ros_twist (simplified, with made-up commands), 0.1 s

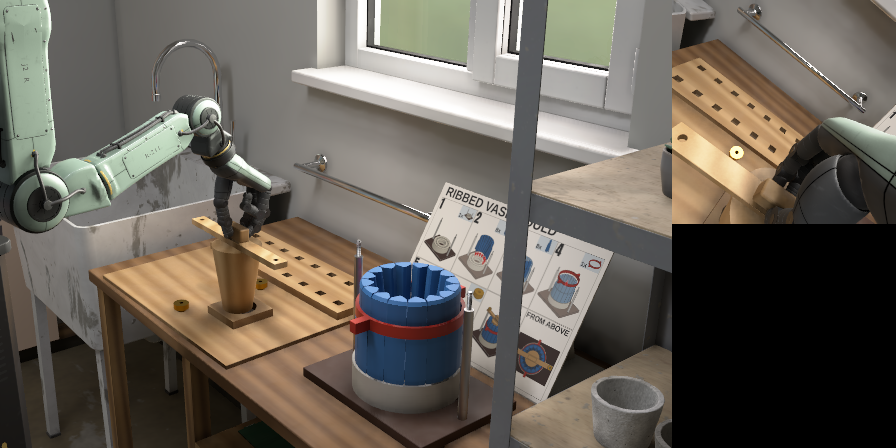R 482 -42 196, -13 4 -99, 96 -25 -14, 17, tips 20 37 148, 30 73 150, 8 73 150, -13 52 67. Camera -701 -1155 814, 75 56 -35, 59 -80 0

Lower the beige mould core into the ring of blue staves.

twist: {linear: {x: -0.004, y: -0.006, z: 0.070}, angular: {x: 0.00, y: 0.00, z: 0.00}}
gripper: {position: 0.002}
thumb: {thumb_x: 0.000, thumb_y: 0.000, thumb_z: 0.000}
index: {index_x: 0.000, index_y: 0.000, index_z: 0.000}
middle: {middle_x: 0.000, middle_y: 0.000, middle_z: 0.000}
ring: {ring_x: 0.000, ring_y: 0.000, ring_z: 0.000}
